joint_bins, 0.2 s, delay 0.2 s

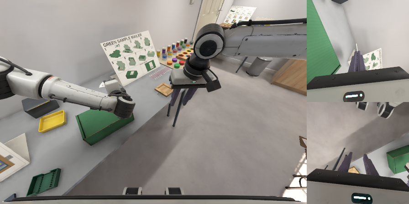R joints 110 36 -103 108 99 -77 64, 454 -112 152, 14 8 -99, -12 99 6, 45. L joints 95 26 -121 113 24 -109 34, 572 238 152, 79 54 -28, 27 10 96, 0. Torso joints 305. Base. Head 0 48. Camera 148 0 492, 67 0 -74, 0 -100 0

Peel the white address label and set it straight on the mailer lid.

112 111 140 92 141 139 89 10 149 92 113 130 195 129 178 0 127 128 128 128 128 128
